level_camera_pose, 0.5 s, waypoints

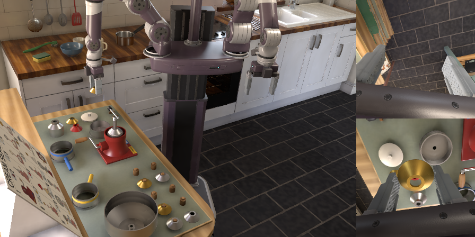R -333 790 1481, 0 100 0, 53 0 -85, 57. L 371 648 1274, 0 100 0, 99 0 13, 94. Base. Camera 1012, 3 53 85, 100 -6 0
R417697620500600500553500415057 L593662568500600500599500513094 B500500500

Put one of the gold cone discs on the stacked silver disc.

R417697620500600500553500415048 B589538498
